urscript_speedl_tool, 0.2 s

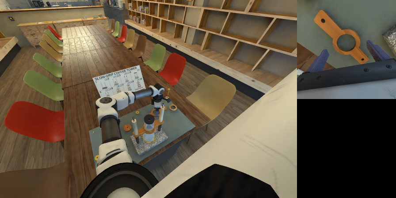R 67 686 537, 0 100 0, 0 0 -100, 102. Base. Head -32 46. Camera 1467, 0 72 69, 100 0 0

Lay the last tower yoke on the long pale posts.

speedl(in_tool([0.000, 0.000, 0.028, 0.00, 0.00, 0.00]), a=5)
rq_move(20)
set_base([0.000, 0.000, 0.00])
set_head([0.00, 0.00])
